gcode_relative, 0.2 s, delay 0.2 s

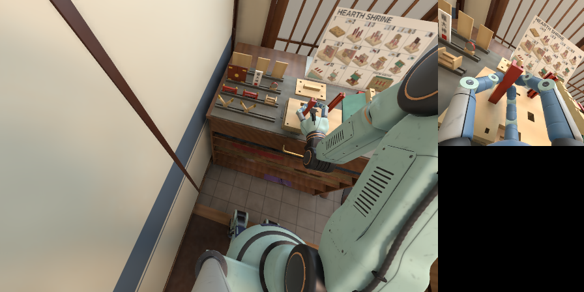R 538 -11 117, 98 7 -17, 7 -100 -1, 18, tips 0 -23 146, 11 8 144, -12 8 144. Base. Camera 30 228 641, 40 12 -91, 30 -95 0

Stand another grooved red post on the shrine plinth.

G91 G1 X0.3 Y-0.1 Z-0.5 A0.0 B0.0 C0.0 S3.1
M100 (thumb) 0.0 -10.5 5.4
M100 (index) -1.0 6.7 2.0
M100 (middle) 0.9 7.2 1.7
